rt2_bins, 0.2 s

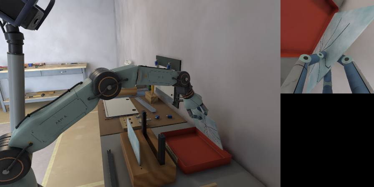R 758 125 996, 56 0 -83, 83 -2 56, 1, tips 0 -10 147, 5 5 146, -7 5 145. Base. Camera 239 -539 1374, 26 92 -30, 96 -28 -2

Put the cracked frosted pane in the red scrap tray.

0 128 128 128 128 128 128 254 128 128 128 128 128 128 128 128 128 128 128 128
